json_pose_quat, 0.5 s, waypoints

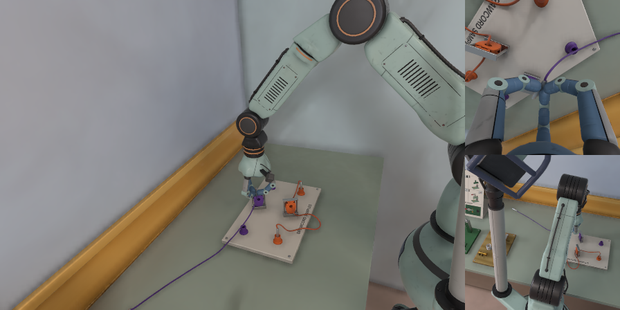R 452 202 904, 3 1 -100, 69 72 3, 3, tips 0 -11 131, 6 7 130, -6 7 131. Base. Camera -137 689 1460, 72 -51 -47, -62 -78 -10
{"arm": {"position": [0.452, 0.202, 0.904], "rotation": [0.013, 0.373, 0.927, 0.013], "gripper": 0.003, "thumb": [0.000, -0.011, 0.131], "index": [0.006, 0.007, 0.130], "middle": [-0.006, 0.007, 0.131]}, "base": [0.000, 0.000, 0.000]}

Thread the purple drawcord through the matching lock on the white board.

{"arm": {"position": [0.449, 0.195, 0.901], "rotation": [0.006, 0.382, 0.924, 0.002], "gripper": 0.000, "thumb": [0.000, -0.002, 0.126], "index": [-0.002, -0.002, 0.122], "middle": [0.002, -0.001, 0.123]}}
